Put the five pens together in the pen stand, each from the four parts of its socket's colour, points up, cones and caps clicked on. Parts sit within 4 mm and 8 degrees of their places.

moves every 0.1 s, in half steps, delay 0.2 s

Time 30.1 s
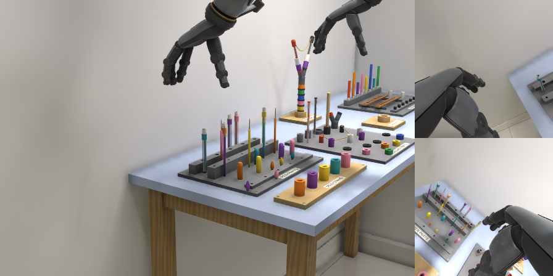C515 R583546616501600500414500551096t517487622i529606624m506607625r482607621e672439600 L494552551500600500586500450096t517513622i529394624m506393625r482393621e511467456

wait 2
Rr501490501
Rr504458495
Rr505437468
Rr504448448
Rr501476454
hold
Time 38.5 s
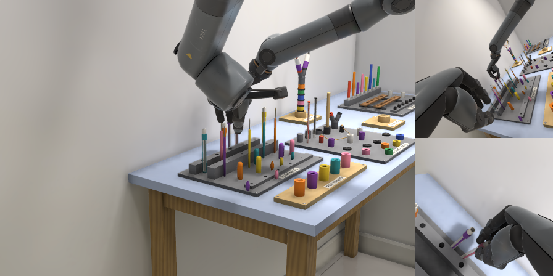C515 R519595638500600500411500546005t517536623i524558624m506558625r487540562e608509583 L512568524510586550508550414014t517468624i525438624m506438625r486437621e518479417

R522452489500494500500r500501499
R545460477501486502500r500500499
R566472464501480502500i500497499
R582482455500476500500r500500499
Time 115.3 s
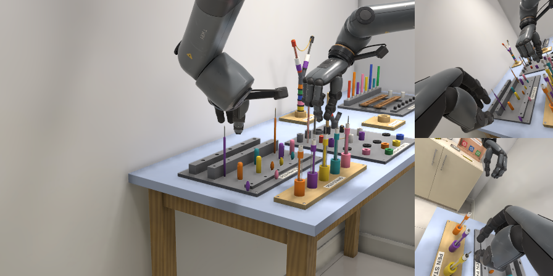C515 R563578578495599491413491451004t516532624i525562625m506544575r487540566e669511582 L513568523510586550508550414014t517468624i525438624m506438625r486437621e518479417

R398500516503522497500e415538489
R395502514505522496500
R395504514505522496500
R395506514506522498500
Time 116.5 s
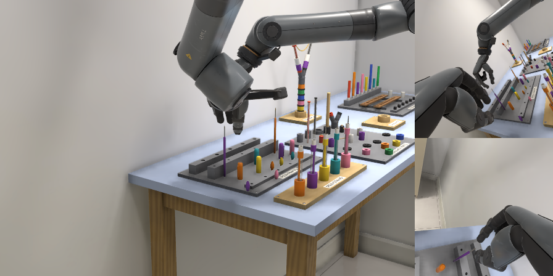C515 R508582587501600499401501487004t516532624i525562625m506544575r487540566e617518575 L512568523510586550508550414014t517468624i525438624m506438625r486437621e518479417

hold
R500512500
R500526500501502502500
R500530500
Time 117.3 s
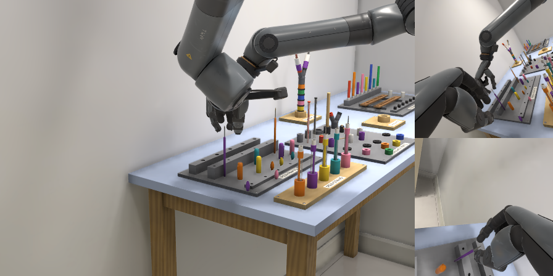C515 R508588587500600500401500488004t516532624i525562625m506544575r487540566e616519573 L512568524510586550508550414014t517468624i525438624m506438625r486437621e518479417

Rt500503500i499496500
Rt500505500i499494500
Ri499493500
Rt500505500i499493499
Rt500505500i499494499
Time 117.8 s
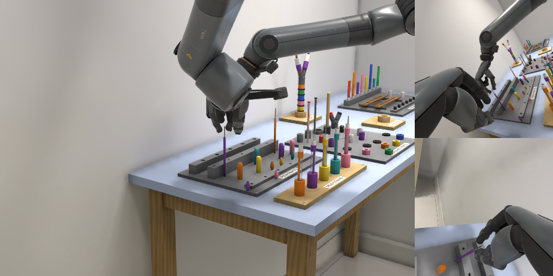C515 R508588587500600500401500488000t516536624i524556626m506544575r487540566e616519573 L512568523510586550508550414014t517468624i525438624m506438625r486437621e518479417

Rt500505500
R500496500t501502499
R500474500i500497499m500500498r500500499
R502450499500498500500r500500498
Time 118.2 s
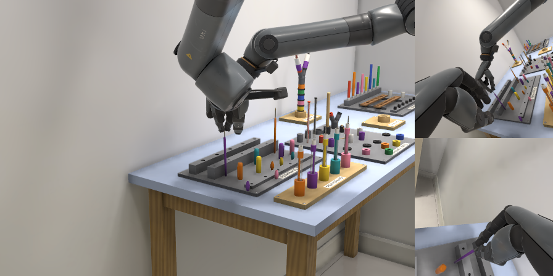C515 R508588587500600500401500488000t516539624i524553625m506544575r487540566e616519573 L512568523510586550508550414014t517468624i525438624m506438625r486437621e518479417

R508438498500496500500m500500497r500500497
R518438492500494500500
R543440482498488501500
R564444471498482501500
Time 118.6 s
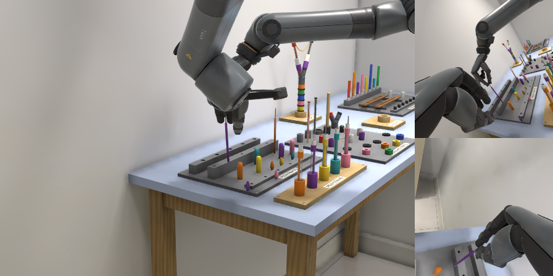C515 R510576586500600500401500486000t516538623i524552625m506544572r487540564e621518577 L512568523510586550508550414014t517468624i525438624m506438625r486437621e518479417

R581452466498480501500
R591458463496478501500
R594464460496476501500
R594468460496476501500
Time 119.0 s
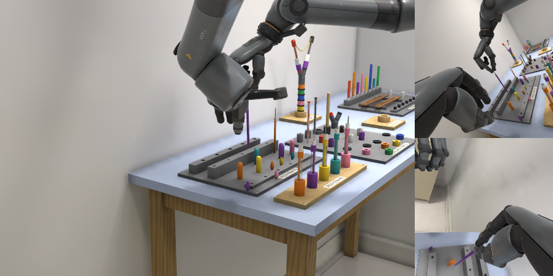C515 R526565579498600499404498472000t516538623i524552625m506544571r487540563e638519580 L512568524510586550508550414014t517468624i525438624m506438625r486437621e518479417

R594470460496476501500
R590472461496478499500e580482502
R581478464497480499500
R566484471498484501500
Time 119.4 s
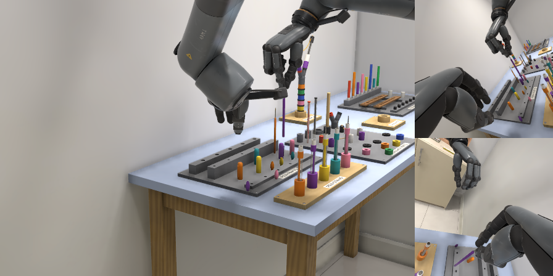C515 R546558570497600496410496456000t517538623i524552625m506544571r487540563e657516582 L512568524510586550508550414014t517468624i525438624m506438625r486437621e518479417

R548492480498488501500
R534500487497492499500
R515502493
R503502497
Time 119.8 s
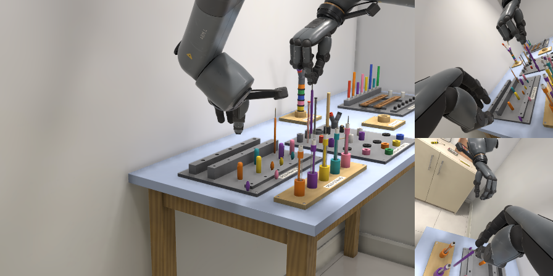C515 R558555565497600495415495448000t517538623i524552625m506544571r487540563e667512581 L512568523510586550508550414014t517468624i525438624m506438625r486437621e518479417

R500500500500498500500
hold
hold
R500502500498500501500
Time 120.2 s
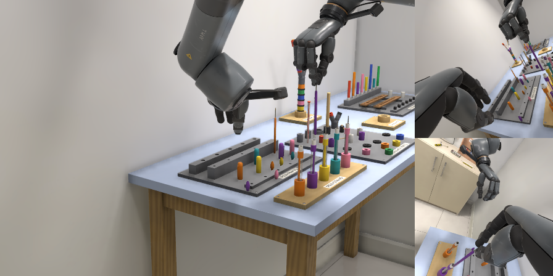C515 R558555565497600495416495447000t517538623i524552625m506544571r487540563e667512582 L512568524510586550508550414014t517468624i525438624m506438625r486437621e518479417

R498506501496500501500
R498508501496500501500
R497506499497500503500
R499504498
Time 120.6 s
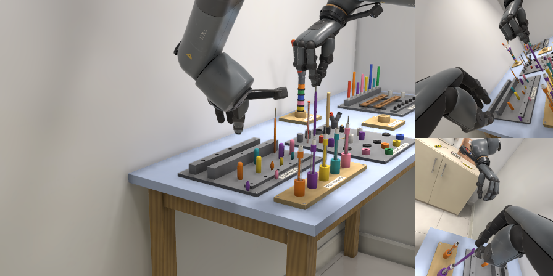C515 R558556565496600493416493447000t517538623i524552625m506544571r487540563e667512581 L512568523510586550508550414014t517468624i525438624m506438625r486437621e518479417

R500502500
hold
hold
R502504499
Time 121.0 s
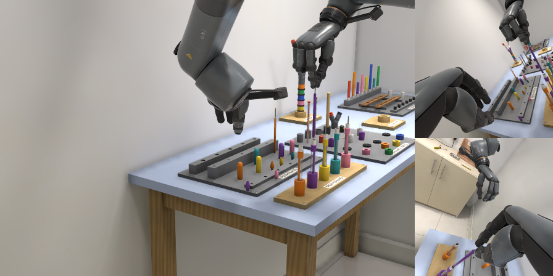C515 R558557565495600492416492447000t517538623i524552625m506544571r487540563e667512581 L512568523510586550508550414014t517468624i525438624m506438625r486437621e518479417

R502506499
R502508499
R502510499
R500512500
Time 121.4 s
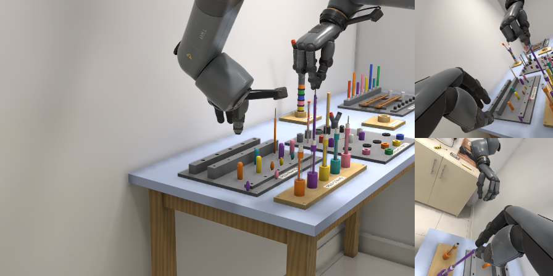C515 R558558565495600492416492447000t517538623i524552625m506544571r487540563e668512581 L512568524510586550508550414014t517468624i525438624m506438625r486437621e518479417

R500510500
R500506500
hold
hold
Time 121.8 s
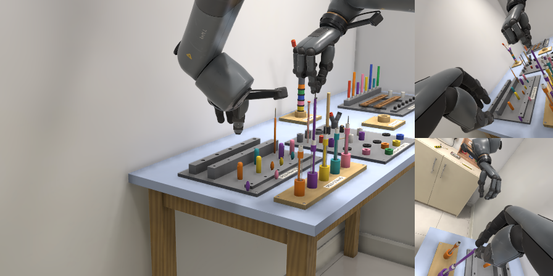C515 R558560565495600492416492447000t517538623i524552625m506544571r487540563e668513580 L512568524510586550508550414014t517468624i525438624m506438625r486437621e518479417

hold
R500494500
R500488500
R500484500
R500484500
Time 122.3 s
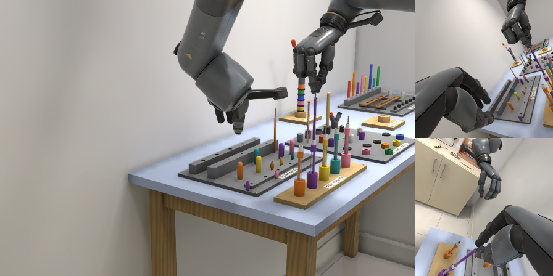C515 R558559565495600492416492447000t517538623i524552625m506544571r487540563e668512580 L512568524510586550508550414014t517468624i525438624m506438625r486437621e518479417

hold
hold
hold
R502504499
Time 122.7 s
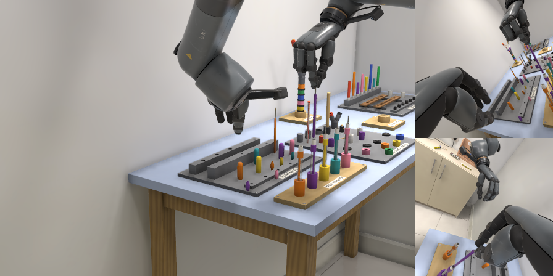C515 R558557565495600492416492447000t517538623i524552625m506544571r487540563e668512581 L512568523510586550508550414014t517468624i525438624m506438625r486437621e518479417

R502506499
R502510499
R502510499
R500510500
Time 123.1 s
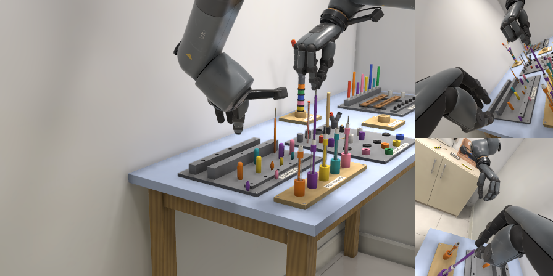C515 R558558565495600492416492447000t517538623i524552625m506544571r487540563e668512581 L512568524510586550508550414014t517468624i525438624m506438625r486437621e518479417

R500510500
R500506500
hold
hold
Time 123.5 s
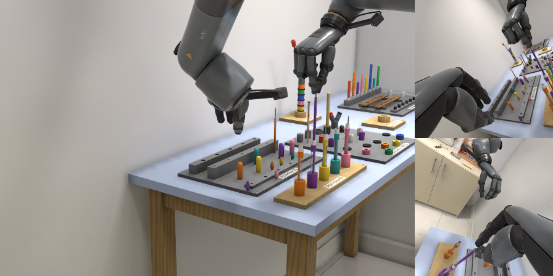C515 R558560565495600492416492447000t517538623i524552625m506544571r487540563e668512580 L512568524510586550508550414014t517468624i525438624m506438625r486437621e518479417

R500494500
R500486500
R500484500
R500484500
hold
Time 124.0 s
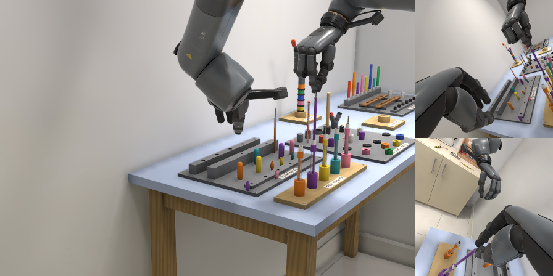C515 R558559565495600492416492447000t517538623i524552625m506544571r487540563e668512581 L512568523510586550508550414014t517468624i525438624m506438625r486437621e518479417

hold
hold
R499504498
R499508498
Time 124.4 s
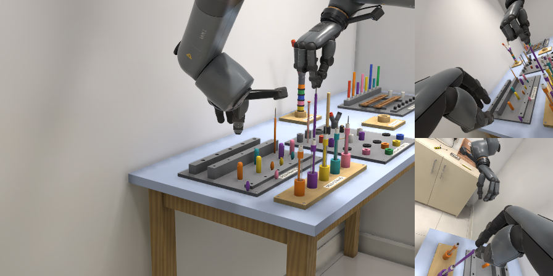C515 R558557565495600492416492447000t517538623i524552625m506544571r487540563e668512581 L512568523510586550508550414014t517468624i525438624m506438625r486437621e518479417

R500510500
R500510500
R500510500
R500510500
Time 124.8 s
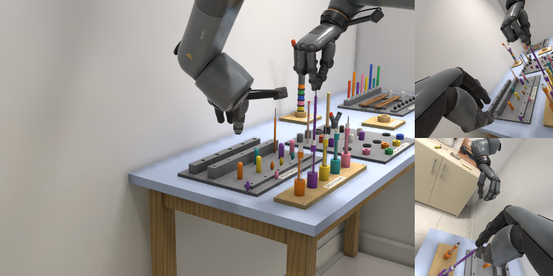C515 R558559565495600492416492447000t517538623i524552625m506544571r487540563e668512581 L512568523510586550508550414014t517468624i525438624m506438625r486437621e518479417

hold
hold
hold
R500494500
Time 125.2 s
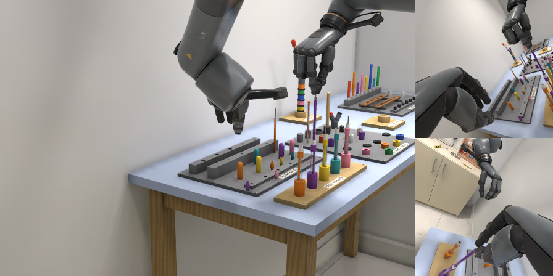C515 R558560565495600492416492447000t517538623i524552625m506544571r487540563e668512580 L512568524510586550508550414014t517468624i525438624m506438625r486437621e518479417

R500486500
R500484500
R500484500
hold
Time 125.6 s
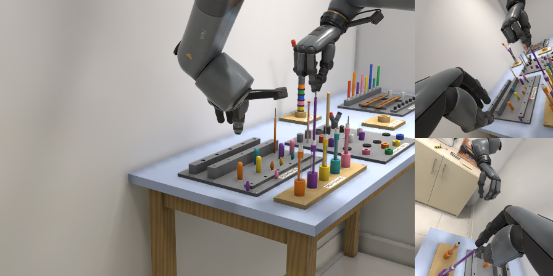C515 R558558565495600492416492447000t517538623i524552625m506544571r487540563e668512581 L512568524510586550508550414014t517468624i525438624m506438625r486437621e518479417

hold
hold
R500504500
R502508499e499506492
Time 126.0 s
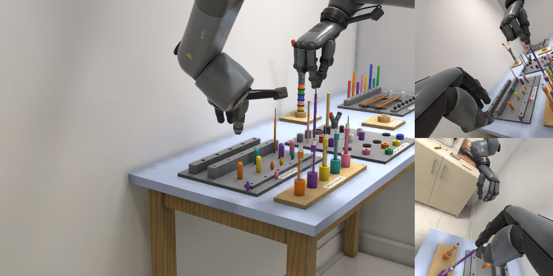C515 R558557565495600492416492447000t517538623i524552625m506544571r487540563e668512581 L512568523510586550508550414014t517468624i525438624m506438625r486437621e518479417

R502510499
R500510500
R500510500
R500510500
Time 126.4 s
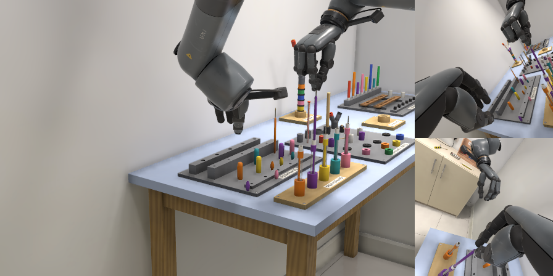C515 R558559565495600492416492447000t517538623i524552625m506544571r487540563e668513580 L512568523510586550508550414014t517468624i525438624m506438625r486437621e518479417

hold
R500502500
hold
hold
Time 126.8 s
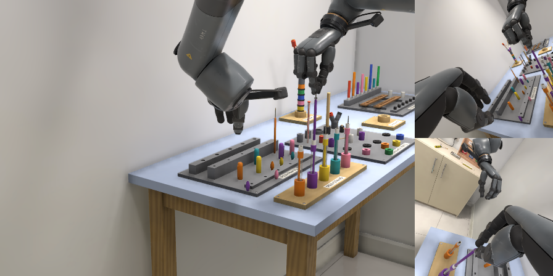C515 R558561565495600492416492447000t517538623i524552625m506544571r487540563e668513580 L512568524510586550508550414014t517468624i525438624m506438625r486437621e518479417

R500492500
R500486500
R500482500
R500484500
R500490500
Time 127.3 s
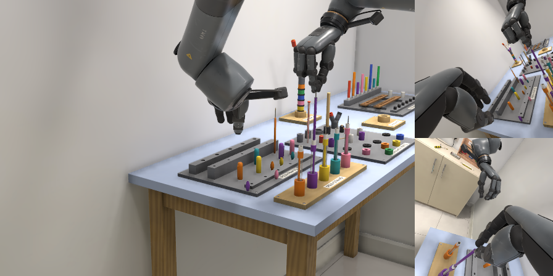C515 R558559565495600492416492447000t517538623i524552625m506544571r487540563e668512580 L512568524510586550508550414014t517468624i525438624m506438625r486437621e518479417

hold
hold
hold
R500504500
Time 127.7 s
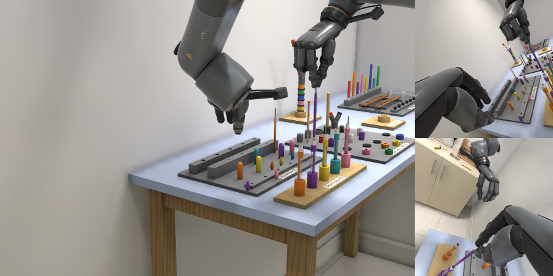C515 R558557565495600492416492447000t517538623i524552625m506544571r487540563e668512581 L512568524510586550508550414014t517468624i525438624m506438625r486437621e518479417

R500508500
R500510500
R500512500
R500512500
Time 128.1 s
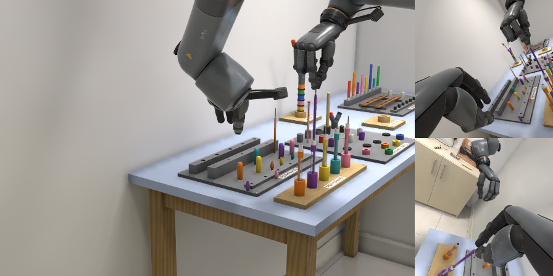C515 R558558565495600492416492447000t517538623i524552625m506544571r487540563e668512580 L512568524510586550508550414014t517468624i525438624m506438625r486437621e518479417

R500510500
R500506500
hold
hold
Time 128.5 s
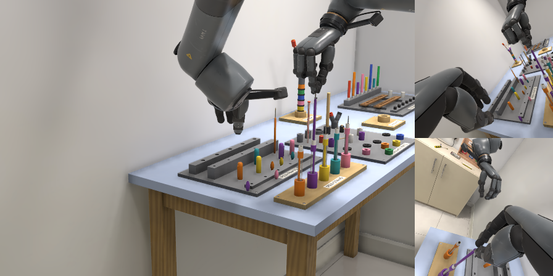C515 R558560565495600492416492447000t517538623i524552625m506544571r487540563e668513580 L512568524510586550508550414014t517468624i525438624m506438625r486437621e518479417

R500492500
R500486500
R500484500
R500486500
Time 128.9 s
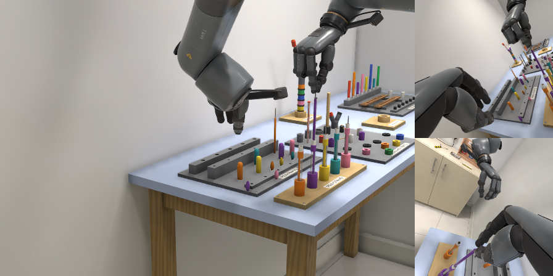C515 R558559565495600492416492447000t517538623i524552625m506544571r487540563e668512580 L512568523510586550508550414014t517468624i525438624m506438625r486437621e518479417

R500490500
hold
hold
hold
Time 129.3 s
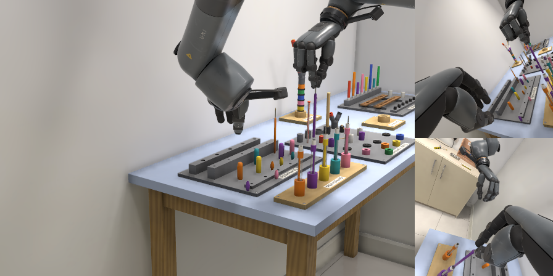C515 R558557565495600492416492447000t517538623i524552625m506544571r487540563e668512581 L512568523510586550508550414014t517468624i525438624m506438625r486437621e518479417

R502504499
R502508499
R500510500
R500510500
R500510500
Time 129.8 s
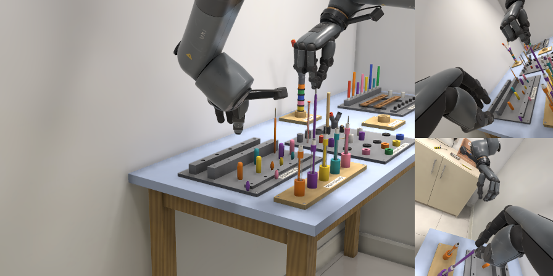C515 R558558565495600492416492447000t517538623i524552625m506544571r487540563e668512580 L512568523510586550508550414014t517468624i525438624m506438625r486437621e518479417

R500510500
R500508500
hold
hold
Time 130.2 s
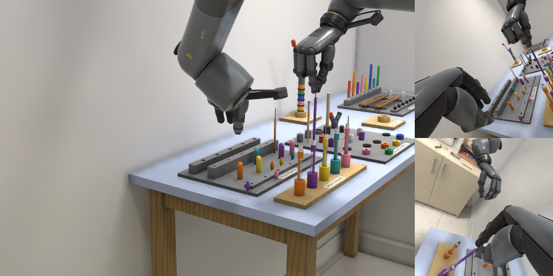C515 R558560565495600492416492447000t517538623i524552625m506544571r487540563e668513580 L512568524510586550508550414014t517468624i525438624m506438625r486437621e518479417

hold
R500516500
R500534500
R502544499
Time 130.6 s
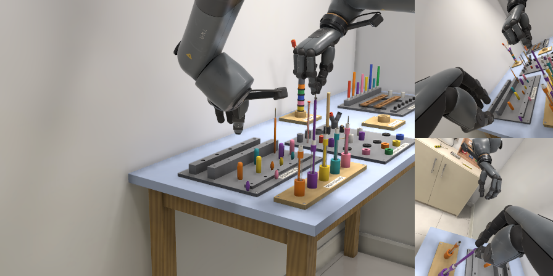C515 R558562565495600492416492447000t517538623i524552625m506544571r487540563e668513580 L512568523510586550508550414014t517468624i525438624m506438625r486437621e518479417

R500546500
R500548500
R500548500
R500550500
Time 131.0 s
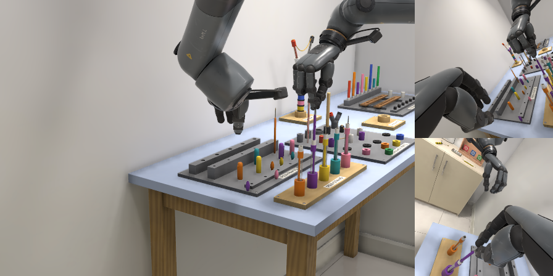C515 R558572565496600492416492447000t517538623i524552625m506544571r487540563e667515578 L512568524510586550508550414014t517468624i525438624m506438625r486437621e518479417

R500550500
R501548502e491514486
R502544499
R501528497
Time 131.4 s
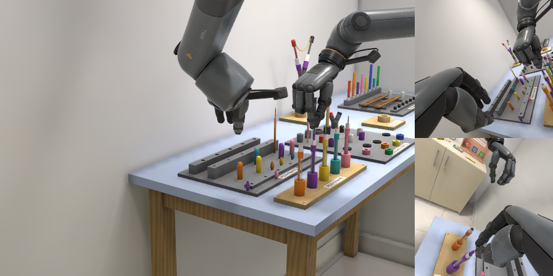C515 R558583565496600492416492447000t517538623i524552625m506544571r487540563e665517576 L512568523510586550508550414014t517468624i525438624m506438625r486437621e518479417

hold
hold
R501502502t500501500
Ri500499500
Rt500499500i500501500
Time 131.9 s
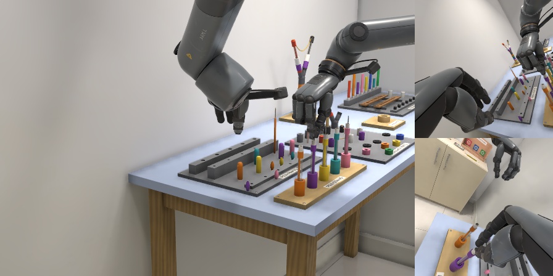C515 R558587565495600492416492447000t516538623i524552625m506544571r487540563e664518575 L512568523510586550508550414014t517468624i525438624m506438625r486437621e518479417

R500500500t500499500i500502500
Rt500498500i500502500
Rt500497500i500503500
R500498500t501494500i501507500m500500501r500500501
Rt501496500i501507500m500500502r500500502
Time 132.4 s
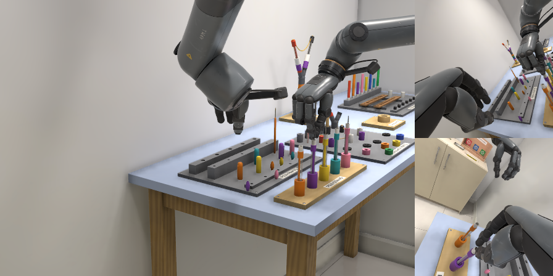C515 R558587565495600492416492447000t516536624i524554625m506544571r487540563e664518575 L512568524510586550508550414014t517468624i525438624m506438625r486437621e518479417

hold
Rm500500502r500500502
hold
R500494500
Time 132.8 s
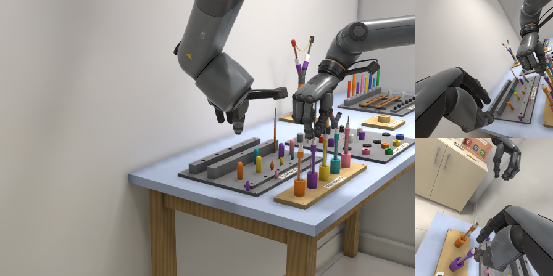C515 R558586565495600492416492447004t517532624i525561625m506544573r487540565e664518575 L512568524510586550508550414014t517468624i525438624m506438625r486437621e518479417

R500476500m500500501
R499462504
R497466518501506497500
R491478538501512497500
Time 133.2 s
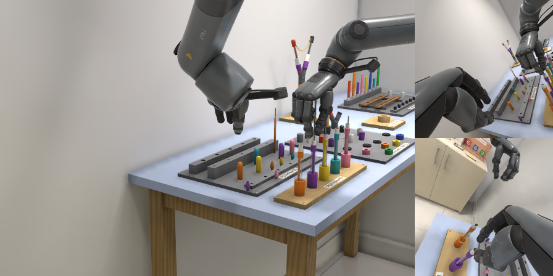C515 R558583565495600492416492447004t517532623i525561625m506544575r487540566e665517576 L512568524510586550508550414014t517468624i525438624m506438625r486437621e518479417

R486488563501518497500
R482496583501524497500
R480500596501528497500
R480502601503530497500
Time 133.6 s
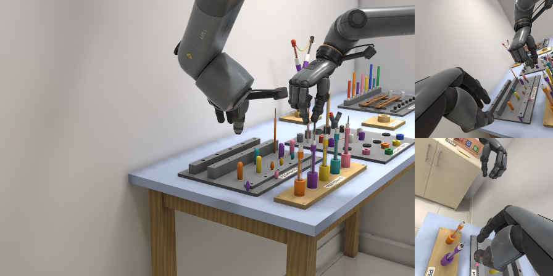C515 R556579575497600494410494456004t517532624i525561625m506544575r487540566e664516578 L512568523510586550508550414014t517468624i525438624m506438625r486437621e518479417

R480504601503530497500
R479506599503530497500
R478506602504530499500
R479506599504530499500
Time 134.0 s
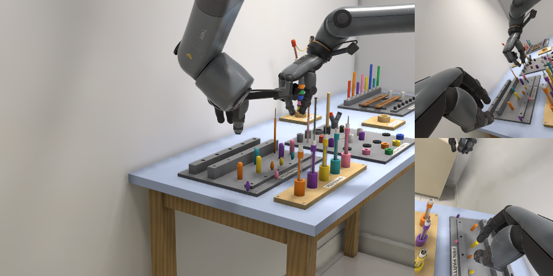C515 R552580598498600496403497477004t517532624i525561625m506544575r487540566e658516581 L512568524510586550508550414014t517468624i525438624m506438625r486437621e518479417

R481504598503530497500
R481504592503526497500
R483504579504522499500
R486504563504520499500
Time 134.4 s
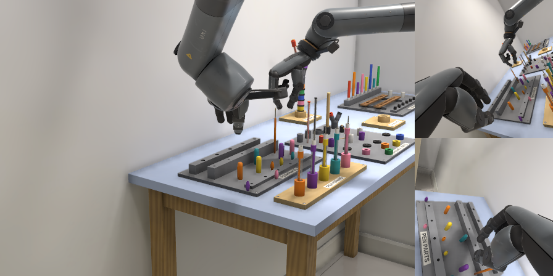C515 R548581619499600498400499499004t517532624i525561625m506544575r487540566e648515584 L512568524510586550508550414014t517468624i525438624m506438625r486437621e518479417

R491502545504514499500
R495500529502508499500
hold
hold
